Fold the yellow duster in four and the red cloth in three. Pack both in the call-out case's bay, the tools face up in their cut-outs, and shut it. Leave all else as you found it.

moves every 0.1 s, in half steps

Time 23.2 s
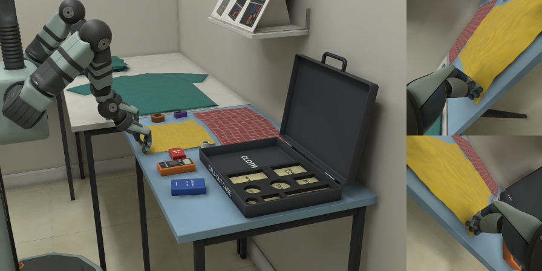C521 R445665647506600502595493531000t512546602i518540605m503537605r490538602e421558607 L429664698506600502405507470000t511444596i517463604m504467601r489461602e384551693

Lt507480487m501506497
hold
Lt502520507i501494502m499491503r500496500
Lt502520506m498491503
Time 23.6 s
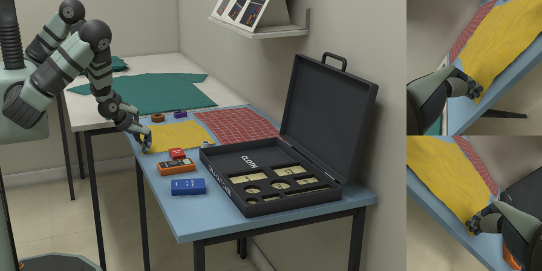C521 R445665647506600502595493531000t512546602i518540605m503537605r490538602e421558607 L429664698506600502405507470000t511446597i518461605m504467601r490460602e384551693

Lt504497497i499510496m499499500r500499500
Lt505484490i497518490m500504498r500503500
Lt507479486i498521487m500505498
Lt507480487
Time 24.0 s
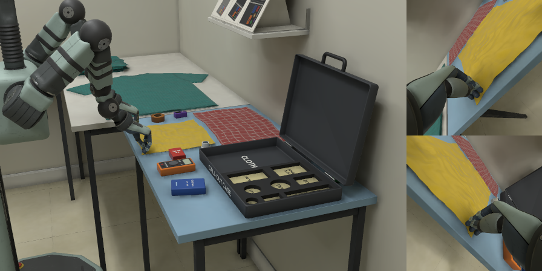C521 R445665647506600502595493531000t512546602i518540605m503537605r490538602e421558607 L429664698506600502405507470000t511444596i517465603m504467601r489461602e384551693

Lt507480487i497519488m501506497
hold
Lt502520507i501493503m499491503r500496500
Lt502520506i501492503m498491503
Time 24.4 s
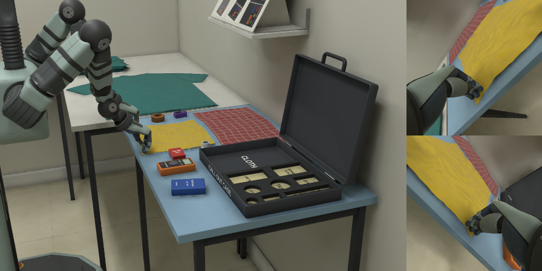C521 R445665647506600502595493531000t512546602i518540605m503537605r490538602e421558607 L429664698506600502405507470000t511446598i518460605m504467601r490460602e384551693

Lt504498497i499509496m499499500r500498500
Lt505483489i497520489m500504498r500503500
Lt507479486i498522486m500505498
Lt507482489i499515490
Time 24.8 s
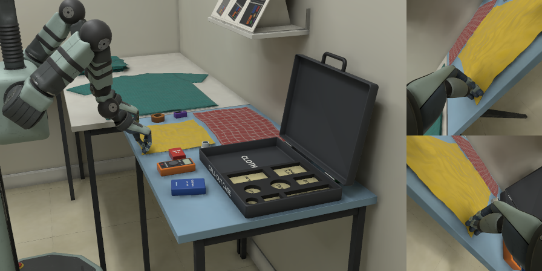C521 R445665647506600502595493531000t512546602i518540605m503537605r490538602e421558607 L429664698506600502405507470000t511442595i516473598m504466602r489462602e384551693

Lt507483489m501507497
Li499508494
R500494500499500502500 L500492500499500502500t502522508i502485507m499492503r500496500
R503486502498500503500 L503484499498500503500t502522507m499492502
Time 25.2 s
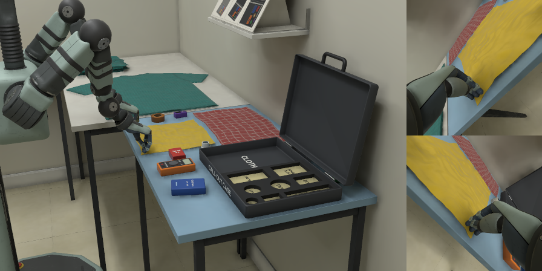C521 R445664647505600502595494531000t512546602i518540605m503537605r490538602e421558607 L429663698505600502405506470000t510444596i517466602m504466602r490460602e383551694

R505482503500500504500 L504480498500500504500t502521506i502488505m498492502
R504480505500500504500 L504480498500500504500i502492503
R502486501 L501486498498500503500t500517506
Rt501491502i499501500m500504500r500504500 Lm497491504
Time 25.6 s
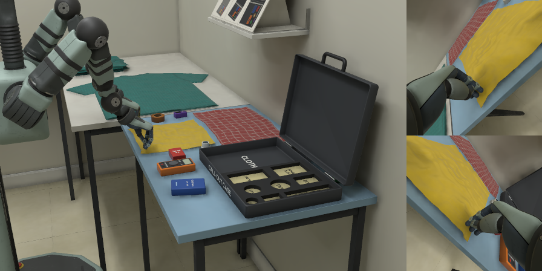C521 R446661647503600501595497531000t512545602i518540605m503537605r490538602e420555603 L430660698502600501405503469000t511446593i518465603m504467600r490458602e380548695

Rt500491502i500502501 L499500502i502493503
Rt500492501i501501500 Lt499516508i503493503
Rt500500499i501496499m500501500 Lt498516508
Rt499499499i500496499 Lt498516509
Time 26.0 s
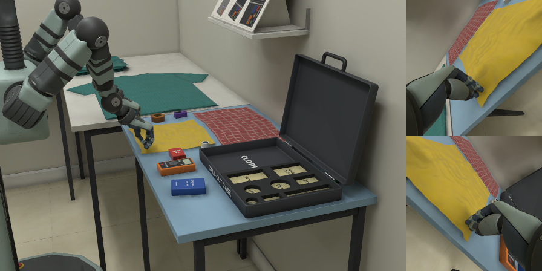C521 R446661647503600501595497531000t512543602i520542606m503539604r490542602e420555603 L430660698502600501405502469000t511446593i518464603m504468599r490458602e380548695

Rt498498500i500498500 Li503494502
R499498502t498496500i499500500m499503501r500502501 Lt497517509i503494502m496489504r500498501
R502500501t498485502i501508502m499511502r499510502 L500500500t496527511i504486504m496482506r499492501
R505500503t497472502i501522503m498525503r500518501 L503500499t496538508i504475503m496473504r498478502
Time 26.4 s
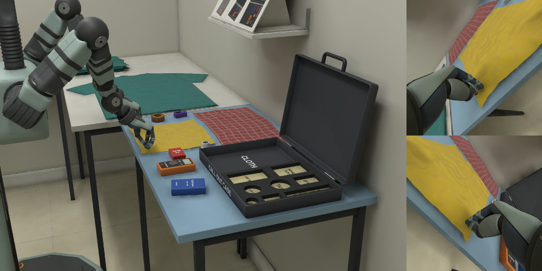C521 R447661647503600501595497531000t511536602i520546607m502545605r489548603e420556603 L430661698502600501405502469000t511460601i522454607m501455603r489453603e380548695

R508500502t498467502i502526503m499526503r500526500 L504500500t497536505i503471501m498474502r500476500
R508500502i501521501m501519500r501519499 L506500501t500525501i501480499m499482500r499482499
R507500504t501488500i499513499m501510499 L507500500i499489498m499489499r501492498
R509500505t501496500i498509498m501505499 L507498500t502505500i498497499r501496499
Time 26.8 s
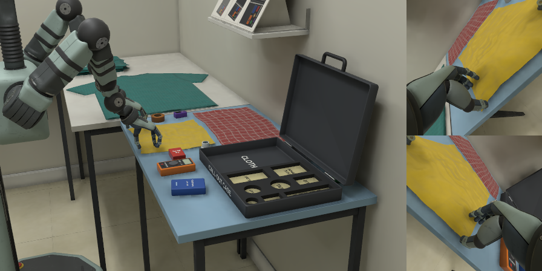C521 R449661648503600501595497531047t511508603i520567609m503568606r490570602e421556603 L432661698502600501405502469048t509491604i523430606m499431604r488431602e381549695

R510500503i498507498 L507498500i497499500
R510500503t501500500i499506498 L506500501t502500500i497500500m500498500r501499500
R508500502i499504498 L504500500i497500500
R505500503t501500501 L503500499i498500499
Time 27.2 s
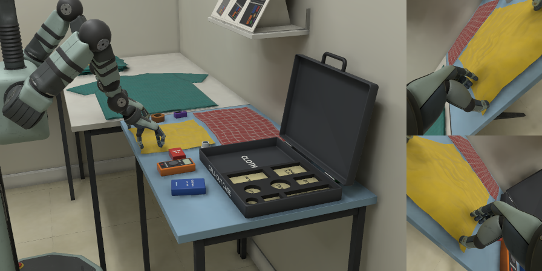C521 R451661649503600501595497531050t511508603i518571608m503570606r490570602e421557603 L434661698502600501405503469050t511492604i520430606m499429604r489430602e381549696

R503498502t501501501 L503500499t501500500
R502498501i499498498 Li499500500
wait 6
Lt501500500
hold
hold
hold
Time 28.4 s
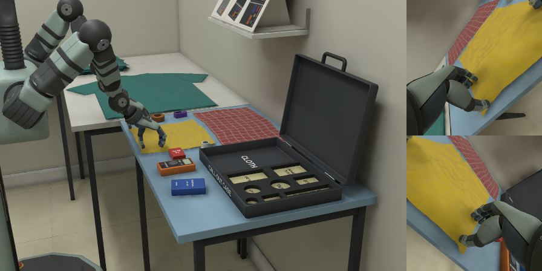C521 R452661649503600501595497531048t512509604i517570606m503570606r490570602e422557603 L434661698502600501405502469050t513492604i518430606m499429604r489430602e382550696

hold
R497502501 L498502499
R497504501 L498504499
R498508499 L498506499
R498510499499500502500 L497508501
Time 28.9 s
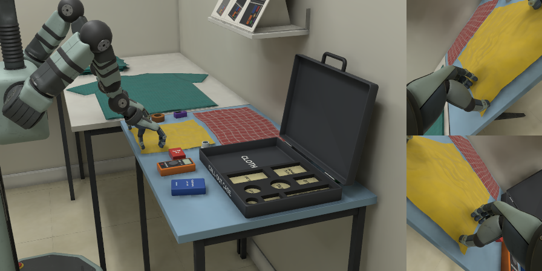C521 R452662650503600501595497531048t512509604i517570605m503570606r490570602e422558603 L434662698502600501405502469050t513492604i518430606m499429604r489430602e382550696

R498510499 L499510502
R498508499 L500508500i499501500
R498506499 L498506499
hold
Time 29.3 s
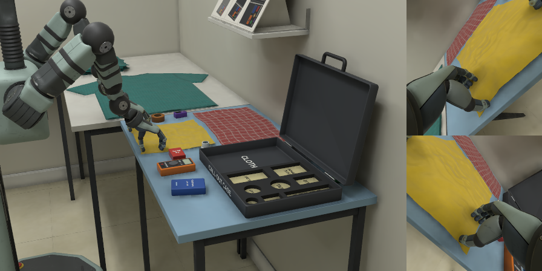C521 R452664649502600501595498531048t512509604i517570605m503570606r490570602e423559604 L434664698502600501405502469050t513492604i518430606m499429604r489430602e384552696

L497500501
R497502501m501500499 Lm500501500
L498500499m501501500
Rt501500500 Lm501501501
hold
Rt501502500i500499500m500499500r500498500 Lt500498500m502501501r501502500
Rt501505500i500495500m499495500r500495500 Lt500495500i500504499m502504500r500505500
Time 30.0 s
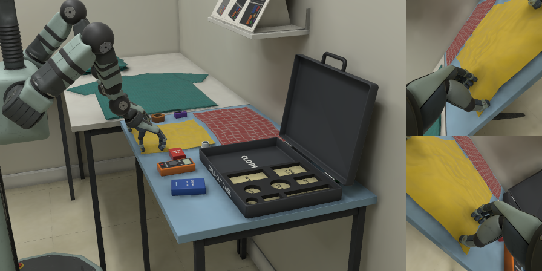C521 R452665650502600501595498531048t512509604i517569605m504569605r490570602e423559604 L434664698502600501405502469049t513491604i517430606m501430605r489430602e384552696

Rt501509500i500492500m499492500r500492500 Lt500491500i500508499m502508500r500508500
Rt501512500i500490500m500490500r500490500 Lt500489500i500510500m501510500r500510500
Rt501503500i500499500m501500500r500495500 Lt500496500i500504500m501505500r500505500
Rt501507499i500497499m500499500r500495500 Lt500496499i500502500m501501500r500504500
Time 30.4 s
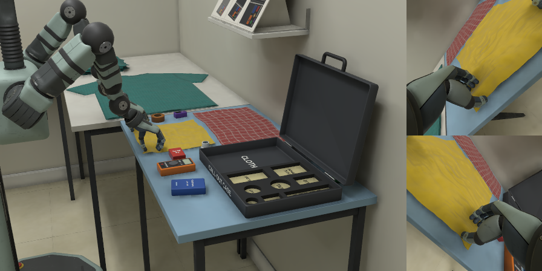C521 R452665650502600501595498531031t513517604i517561606m504561605r490560602e423559604 L434664698502600501405503469030t513482605i517439605m503439605r489440602e384552696

Rt500501500i500497500m500498500 Lt501492498i500505499m500502499r500504500
Rt500503500i500495500m500496500
R498500499t500503500m500496500
Rt500502500i500499500m499500500r500498500 Lt500496500i500503500m500502500r500502500
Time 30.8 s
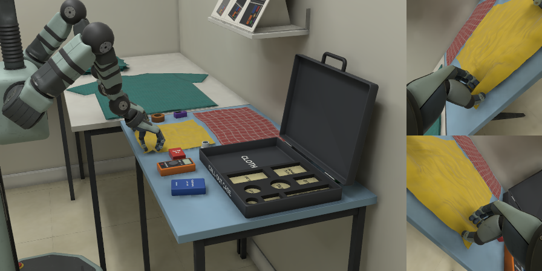C521 R452665650502600501595498531026t513519604i517557605m504559605r490557602e423559604 L434664698502600501405503469020t514475603i517444604m503440604r489444602e384552696

Rt500506499i500497499m500499500r500496500 Lr500502500
Rt501508499i500495499m500498500 Lm500502500r500502500
Rr500497500 Lt500497500i500502500m500503500r500503500
Rt500505499m500498499r500498500 Li500503499
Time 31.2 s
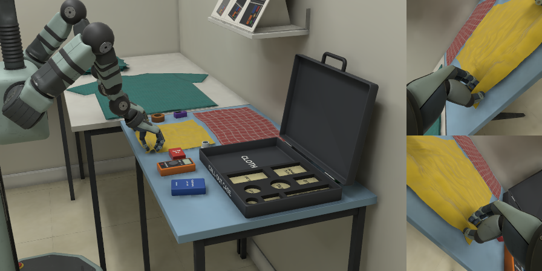C521 R452665649502600501595498531016t513526603i517553604m503557605r490553602e423559604 L434664698502600501405502469015t514472603i517446605m503443604r489446602e384552696

Rt500504499i500498499m500498499r500497500 Lm500503500r500503500
Rt500501500i500499500m500498500 Lt499500500i500501500
Rt500498501i500500501 Lt499502501r500502500
Ri500501501m500500501 Li500499501
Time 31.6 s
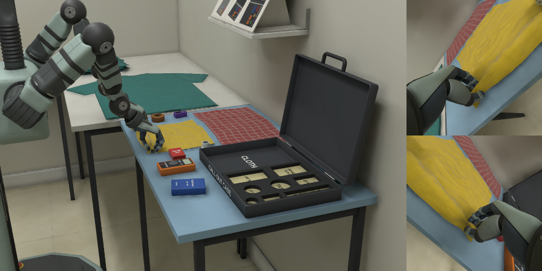C521 R452665649502600501595498531013t513528603i517552605m503555605r490551602e423560604 L434664698502600501405502469012t513471603i517448604m503445604r489449602e384552696

Rr500498500 Lt500502501m500500501r500502500
Rm500499500
Rt500501500i500498500m500498500 Lt500498499i500502500m500502500
Rt500505499i500496499m500497499 Lt500494498i500505499m500503499r500501500
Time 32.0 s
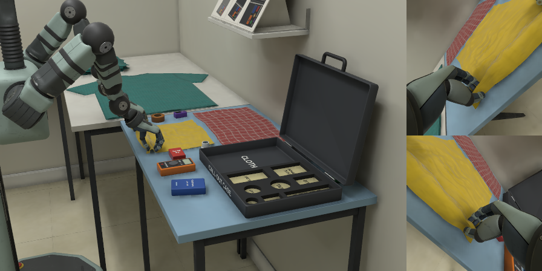C521 R452665649502600501595498531013t513527603i517552605m503554605r490549603e423559604 L434664698502600501405503469014t513473604i517447605m503446605r489451602e384552696

Ri500496499r500499500 Lt500494498
Rt500505499i500497499m500498500r500498500 Lr500501500
Ri500497499
Rm500499500 Lt500498500
Rt500503499m500499500 Lm500501500
Rr500499500 Li500501500r500501500
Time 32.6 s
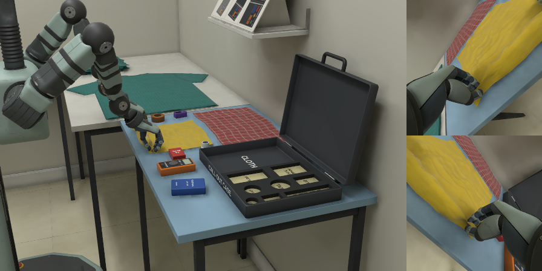C521 R452665649502600501595498531006t513531603i518549604m503551604r490547603e423559604 L434664698502600501405502469003t513466602i517452604m503449604r489452602e384552696

Lt500499500m500502500
Ri500497500 Lt500499500i500502500r500501500
Lt500498500r500501500
Rt501506498i500494498m500498499 Lt501495498i500504499m500502500r500501500
Rt501511496i499492497m500497499r500499499 Lt501490496i500506498m500504499r500502500
Rt501512496i499492497m500497499 Lt501490496i500507498
Lt501490496
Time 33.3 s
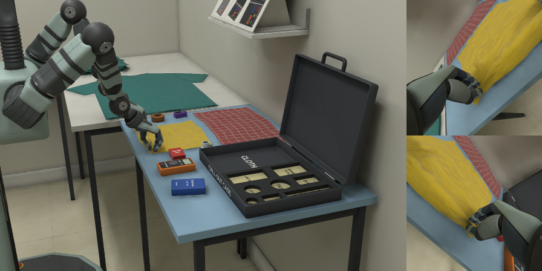C521 R452665650502600501595498531002t513534602i517548605m503549604r490546602e423559604 L434664698502600501405502469000t513465602i518453605m503452604r489455602e384552696

Rr500499500 Lm501503499r500501500
Ri500491497m500498499 Lt501489496i499508497r500501500
hold
Rm500497499 Lr500501500
hold
Rt502510496 Lm500503499
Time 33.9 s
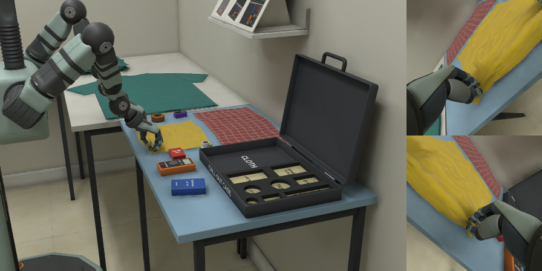C521 R452665650502600501595498531001t512534602i518548605m503548603r490545602e423559604 L434664698502600501405503469000t513465603i517453605m504453604r489456602e384552696

Ri499491497r500499500
hold
Lt501489495i500509497
Lr500501500
R498498499 L500496500
R500492500 L500490500
R502482501 L500482500
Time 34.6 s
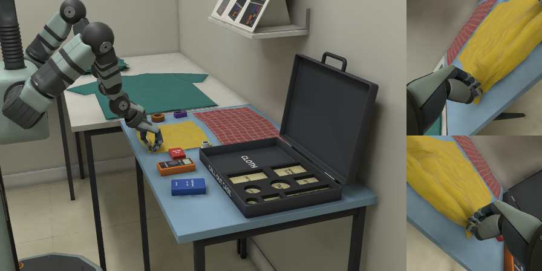C521 R452664650502600501595498531000t512535602i518548605m503547603r490544602e423559604 L434663698502600501405503469000t513465603i518453605m504454604r489457602e384551696

R503472502 L502472501t501488495
R504468500 L506466501
R508468502 L510466503
R513470505499500502500 L514468504501500503500
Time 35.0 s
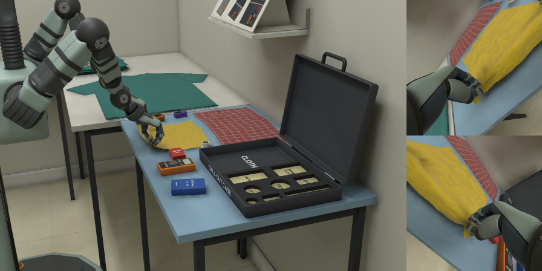C521 R453658650502600501595498531000t512535602i518548605m503547603r490544602e420555601 L436657699502600501405503469000t513465603i518453605m504454604r489457602e379547696

R516472505500500504500 L518470506500500504500
R519474504499500506500 L520472505497500505500
R522476506499500506500 L524476507499500506500
R524480507499500506500 L527478509499500506500
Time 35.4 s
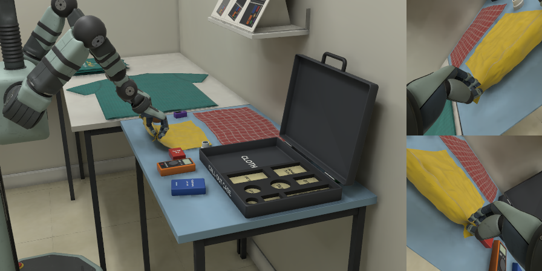C521 R458652651498600500595502531000t512535602i518548605m503547603r490544602e419554598 L441651700498600500405498469000t513465603i518453605m504454604r489457602e376546698

R525484508498500508500 L529482510498500508500
R526488506498500508500 L529488510498500508500
R528492508497500505500 L529492510497500505500
R530494509497500505500 L532492510497500505500
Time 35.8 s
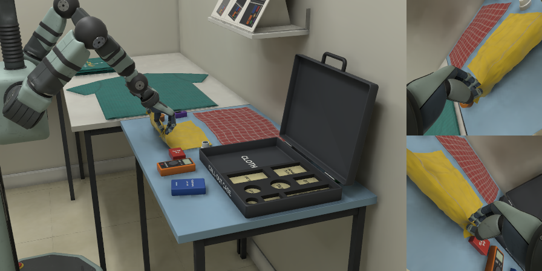C521 R464650653493600498595508531000t512535602i518548605m503547603r490544602e420555598 L447648702493600498405492469000t513465603i518453605m504454604r489457602e378547700

R530494509499500506500 L532492510499500506500
R530494509499500506500 L531494511500500504500
R528496508500500504500 L531496511500500504500
R528498508500500504500 L531498511499500506500
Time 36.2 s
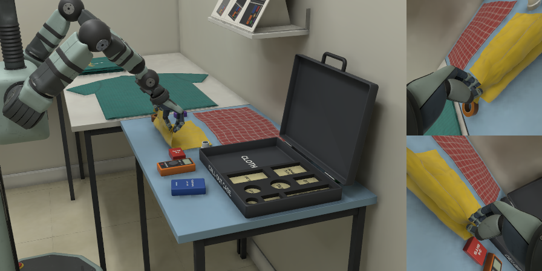C521 R471649655488599497594512531000t512535602i518548605m503547603r490544602e422557600 L455647704488599497406488469000t513465603i518453605m504454604r489457602e382550701

R529500506497500505500 L532500510497500505500
R531504507497500505500 L532504510497500505500
R528508508499500506500 L529510510499500506500
R526510506499500506500 L527514509500500504500
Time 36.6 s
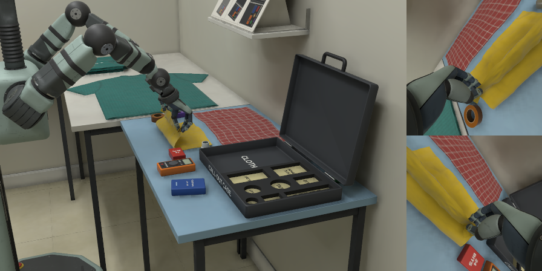C521 R478650657484599495594517531000t513535602i518548605m503547603r490544602e425561604 L462648706483598495406483470000t513465603i518453605m504454604r489457602e387555702

R523512504 L523514509500500504500
R517512503499500502500i499490496 L518512506
R511506502499500502500 L511508504499500502500
R507504500499500502500 L507504504
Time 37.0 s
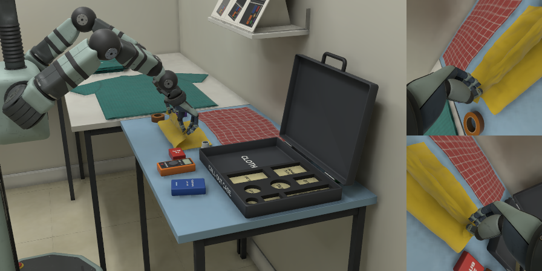C521 R482652658481598494593520531000t513535602i518548605m503547603r490544602e427565606 L466651708481598494407480470000t513465603i518453605m504454604r489457602e391560703

hold
L499500502500498500500
R498498499
hold
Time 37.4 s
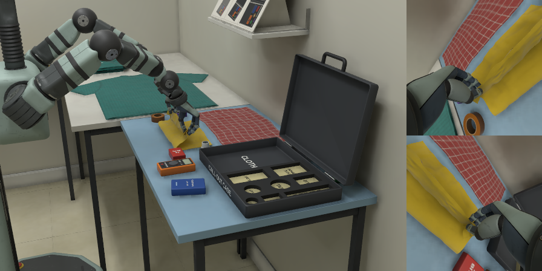C521 R483653658481598494593520531000t513535602i518548605m503547603r490544602e427565607 L467651708480598494407480469000t513464603i518453605m504454604r489457602e391561703

R500500500
R504502500501502503500 L503502502499500502500
R509504501500500504500 L510506503500500504500
R514508504497500505500 L515510506499500506500
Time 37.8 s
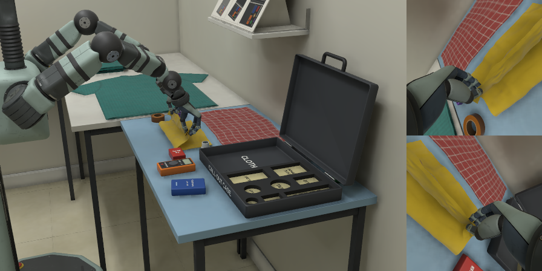C521 R484654659478597493593523530000t513535602i518548605m503547603r490544602e428567608 L469652708478597493408477470000t513464603i518453605m504454604r489457602e393563703

R518512506496500507500 L516514508499500506500
R516514505498500508500 L516516508499500506500
R515514502499500506500 L515516506499500506500
R513514501500500504500 L513516505497500505500
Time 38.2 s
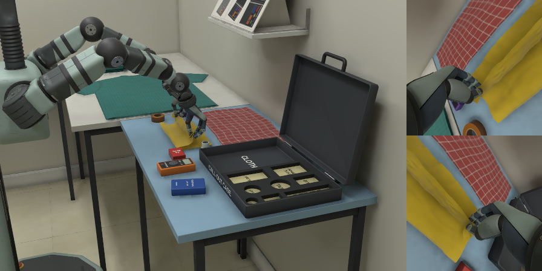C521 R488657660473596491591528530000t513535602i518548605m503547603r490544602e430572612 L473656710473596492409472470000t513464603i518453605m504454604r489457602e397569703

R512516503500500504500 L510516506498500503500
R511514502 L508516507501500503500
R507512500499500502500 L507514504501500503500
R504510498 L505510503499500502500
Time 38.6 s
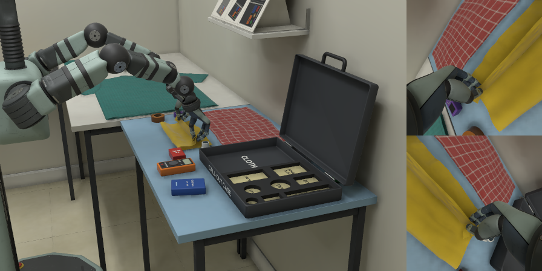C521 R490660661471595491590531530000t513535602i518548605m503547603r490544602e431577615 L475660710471595491409470470000t514464603i518453605m504454604r489457602e400574704

R502506497 L501506503
hold
R499498497
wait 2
R499498497t501508497i499492497m500499500r499501501 L499498502t501490496i499508497m500501499r500499500
